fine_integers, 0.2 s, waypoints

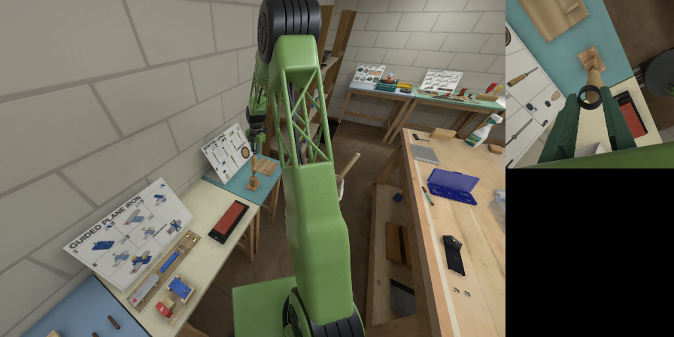R 834 33 279, 1 0 -100, -81 -58 -1, 29. Base. Head -9 42. Camera 22 181 884, 74 -12 -67, -16 -99 0
83370,3313,27902,-27906,14295,-80,2886,0,0,0,-1639,7287

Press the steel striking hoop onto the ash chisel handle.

82094,4131,27803,-27920,14297,15,0,-6,-5,-6,-1636,7287
